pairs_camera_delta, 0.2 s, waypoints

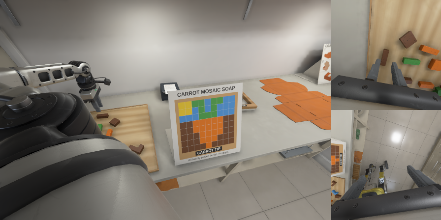R 414 117 25, 0 74 67, 66 50 -56, 110. L -350 -14 630, 1 74 67, 15 66 -74, 30. Base. Head 49 42. Camera 496, 0 -74 -67

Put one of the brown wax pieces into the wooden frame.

R: position x=+0 y=+0 z=+0 | L: position x=-6 y=+12 z=+16 rotation rx=+0.3 ry=+0.0 rz=+0.0 | head pan=-0.1 tilt=+0.0
